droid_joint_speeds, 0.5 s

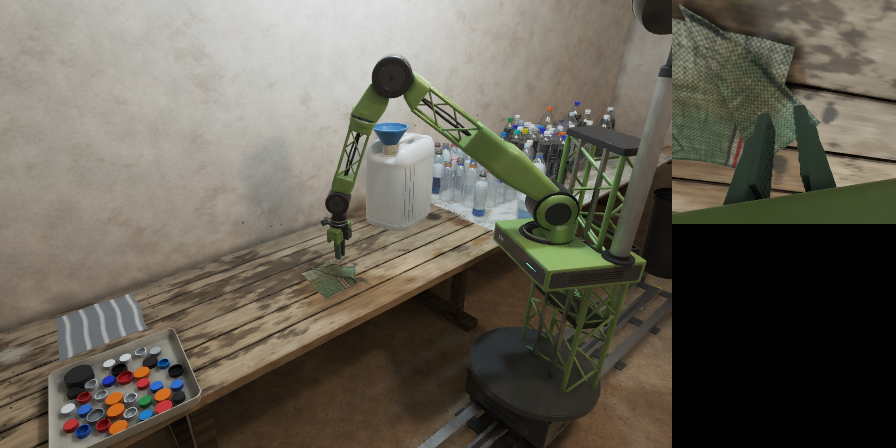R joints 15 48 114 0 17 22, 764 -185 749, 1 0 -100, -59 -81 0, 20. Torso joints 604. Base. Camera 910 1210 1569, -9 -90 -43, -99 11 -4

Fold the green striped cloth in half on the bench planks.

[0.04, 0.01, 0.20, -0.03, -0.22, 0.34, 0.81, 0.000, 0.000, 0.000, 0.000]
